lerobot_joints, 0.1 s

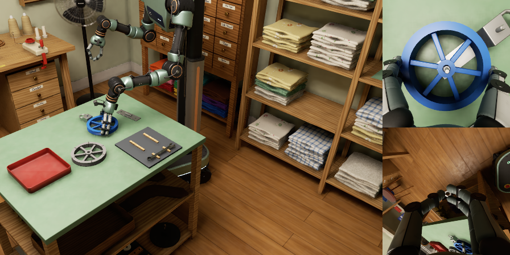R joints -8 11 125 9 -95 -156, 441 -271 138, 37 -1 -93, -88 30 -36, 2, tips 0 -11 145, 12 9 147, -12 8 146. L joints 11 14 81 19 -71 77, 563 315 21, 37 -7 -93, -18 -98 1, 126, tips 0 87 138, 12 -85 140, -12 -86 139. Torso joints 787. Base. Camera 923 1916 1087, -40 -73 -56, -89 46 4
{"right_j1.pos": -7.5, "right_j2.pos": 11.2, "right_j3.pos": 125.0, "right_j4.pos": 9.3, "right_j5.pos": -94.9, "right_j6.pos": -156.4, "right_grip.pos": 2, "right_thumb_x.pos": 0.0, "right_thumb_y.pos": -10.5, "right_thumb_z.pos": 144.9, "right_index_x.pos": 11.5, "right_index_y.pos": 8.7, "right_index_z.pos": 147.0, "right_middle_x.pos": -11.5, "right_middle_y.pos": 8.3, "right_middle_z.pos": 146.0, "left_j1.pos": 11.1, "left_j2.pos": 13.7, "left_j3.pos": 80.8, "left_j4.pos": 18.9, "left_j5.pos": -70.6, "left_j6.pos": 76.7, "left_grip.pos": 100, "left_thumb_x.pos": 0.0, "left_thumb_y.pos": 86.6, "left_thumb_z.pos": 138.3, "left_index_x.pos": 11.5, "left_index_y.pos": -84.7, "left_index_z.pos": 139.8, "left_middle_x.pos": -11.5, "left_middle_y.pos": -86.1, "left_middle_z.pos": 138.7, "t1.pos": 786.5, "forward.pos": 0.0, "left.pos": 0.0, "turn_left.pos": 0.0}

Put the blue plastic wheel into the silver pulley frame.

{"right_j1.pos": -7.4, "right_j2.pos": 11.1, "right_j3.pos": 124.9, "right_j4.pos": 9.2, "right_j5.pos": -94.9, "right_j6.pos": -156.4, "right_grip.pos": 0, "right_thumb_x.pos": 0.0, "right_thumb_y.pos": -5.7, "right_thumb_z.pos": 143.0, "right_index_x.pos": 11.5, "right_index_y.pos": 5.5, "right_index_z.pos": 145.8, "right_middle_x.pos": -11.5, "right_middle_y.pos": 3.4, "right_middle_z.pos": 144.1, "left_j1.pos": 11.1, "left_j2.pos": 13.7, "left_j3.pos": 80.5, "left_j4.pos": 18.8, "left_j5.pos": -70.5, "left_j6.pos": 76.7, "left_grip.pos": 100, "left_thumb_x.pos": 0.0, "left_thumb_y.pos": 73.8, "left_thumb_z.pos": 144.5, "left_index_x.pos": 11.5, "left_index_y.pos": -74.2, "left_index_z.pos": 144.5, "left_middle_x.pos": -11.5, "left_middle_y.pos": -75.2, "left_middle_z.pos": 144.0, "t1.pos": 786.4, "forward.pos": 0.0, "left.pos": 0.0, "turn_left.pos": 0.0}
